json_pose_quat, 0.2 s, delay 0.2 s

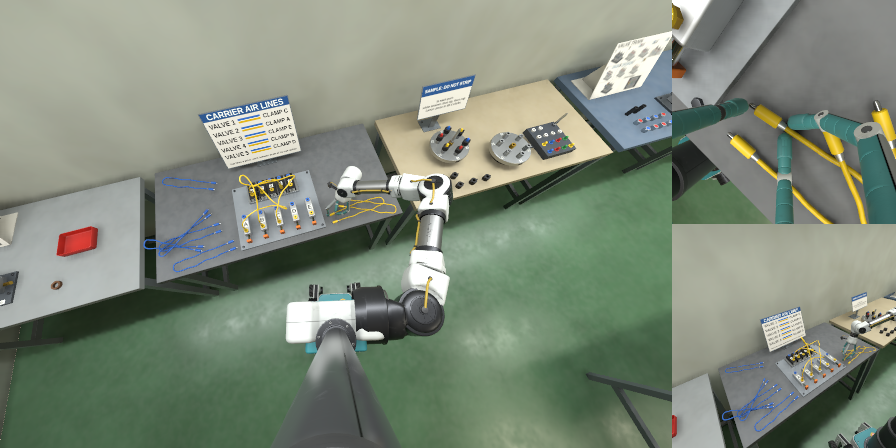R 537 -23 14, -12 24 -96, 43 -86 -27, 34, tips 0 -47 200, 10 5 199, -9 6 199. Base. Head -2 69. Camera 33 -9 1142, 36 -1 -93, -4 -100 0
{"arm": {"position": [0.537, -0.023, 0.014], "rotation": [0.131, -0.964, -0.228, 0.033], "gripper": 0.034, "thumb": [0.000, -0.047, 0.200], "index": [0.010, 0.005, 0.199], "middle": [-0.009, 0.006, 0.199]}, "base": [0.000, 0.000, 0.000], "head": [-0.037, 1.200]}

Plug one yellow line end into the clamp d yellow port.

{"arm": {"position": [0.537, -0.023, 0.013], "rotation": [0.132, -0.964, -0.228, 0.033], "gripper": 0.014, "thumb": [0.000, -0.046, 0.199], "index": [-0.002, 0.001, 0.197], "middle": [-0.001, 0.000, 0.197]}}
